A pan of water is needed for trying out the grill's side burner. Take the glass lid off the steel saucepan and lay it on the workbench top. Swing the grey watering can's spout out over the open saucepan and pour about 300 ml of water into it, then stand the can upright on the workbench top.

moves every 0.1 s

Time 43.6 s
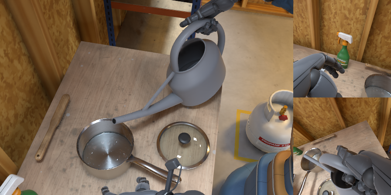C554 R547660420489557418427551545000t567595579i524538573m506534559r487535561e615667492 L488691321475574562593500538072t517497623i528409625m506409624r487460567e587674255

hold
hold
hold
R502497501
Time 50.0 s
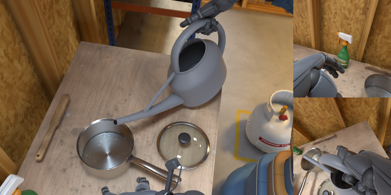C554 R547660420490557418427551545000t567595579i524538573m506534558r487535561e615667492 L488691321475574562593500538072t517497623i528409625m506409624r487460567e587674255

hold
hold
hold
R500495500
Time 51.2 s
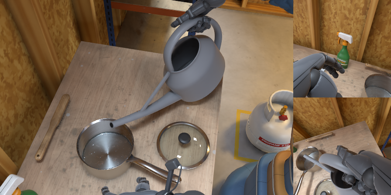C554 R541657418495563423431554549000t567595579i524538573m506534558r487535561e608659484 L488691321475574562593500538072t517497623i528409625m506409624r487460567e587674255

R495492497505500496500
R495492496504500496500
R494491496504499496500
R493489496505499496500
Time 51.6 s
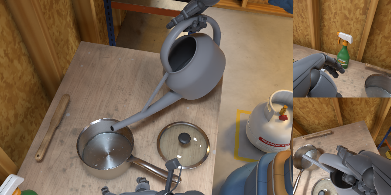C554 R537655416501568427435556551000t567595579i524537573m506534558r487535561e604654478 L488691321475574562593500538072t517497623i528409625m506409624r487460567e587674255

R494489496505500496500
R495488496505500497500
R495487496504499497500i500500495
R497488497504500497500
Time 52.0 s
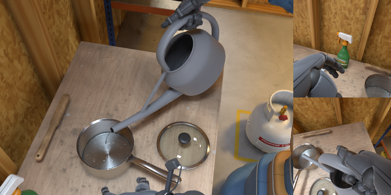C554 R534651413506572430437557553000t567595579i524537573m506534558r487535561e601648470 L488691321475574562593500538072t517497623i528409625m506409624r487460567e587674255

R499491499503500498500
R500494501
R501496501502500500500
hold
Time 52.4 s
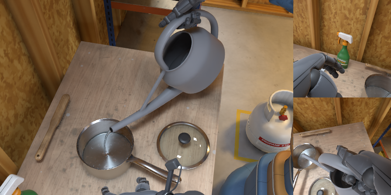C554 R533650413507573432438557554000t567595579i524537573m506534558r487535561e600645467 L488691321475574562593500538072t517497623i528409625m506409624r487460567e587674255

R503496501501500499500
R503496502501500499500
hold
hold
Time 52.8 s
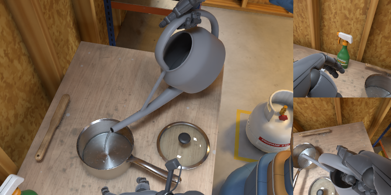C554 R533650413508573432438557554000t567595579i524537573m506534558r487535561e600645467 L488691320475574562593500538072t517497623i528409625m506409624r487460567e587674255

hold
R504498502501500500500
R505501503500500501500
R507504505498501503500
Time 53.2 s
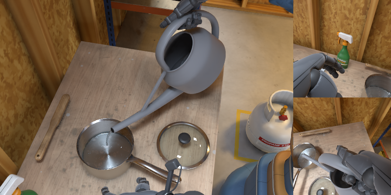C554 R534651413507572431438557554000t567595579i524537573m506534558r487535561e600647469 L488691320475574562593500538072t517497623i528409625m506409624r487460567e587674255

R509505507497501504500i500500495
R510506508497501504500
R511505508497501505500
R512504507497501505500
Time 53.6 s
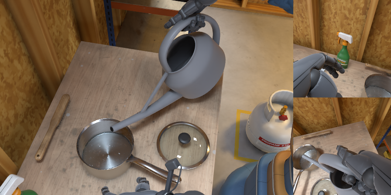C554 R537655415500568427435556552000t567595579i524537573m506534558r487535561e604654477 L488691321475574562593500538072t517497623i528409625m506409624r487460567e587674255

R512502507496501505500e511513518
R512502507496500505500e512513518
R512502507496500505500e511514516
R511502506496501505500e511514515
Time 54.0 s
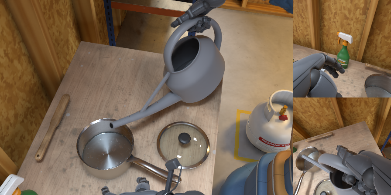C554 R541657418495563423431554548000t567595579i524537573m506534558r487535561e609660485 L488691321475574562593500538072t517497623i528409625m506409624r487460567e587674255

R510502507496501505500e512513515
R509501506496500505500e512513514
R509502505497500505500e511513512
R508500503497500504500e509510509
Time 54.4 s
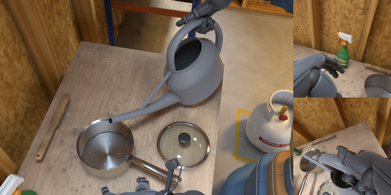C554 R544660420489558419428552546000t567595579i524537573m506534558r487535561e614666491 L488691321475574562593500538072t517497623i528409625m506409624r487460567e587675255

R506499502498500503500
R503498502499500502500
hold
R502496501
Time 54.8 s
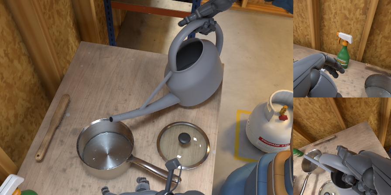C554 R545660420488555418427551545000t567595579i524537573m506534558r487535561e616668493 L488691321475574562593500538072t517497623i528409625m506409624r487460567e587675255

hold
hold
R502496500500500502500
hold
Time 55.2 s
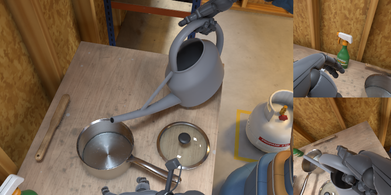C554 R546660420488555418426551545000t567595579i524537573m506534558r487535561e616668493 L488691321475574562593500538072t517497623i528409625m506409624r487460567e587675255

hold
hold
R502497501
Rr500502496
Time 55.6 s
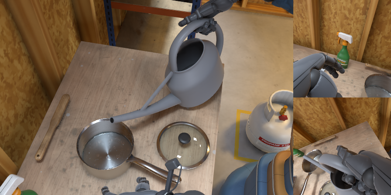C554 R546660420488555418426551545000t567595579i524537573m506534558r487535561e616668493 L488691321475574562593500538072t517497623i528409625m506409624r487460567e587675255

hold
hold
hold
hold
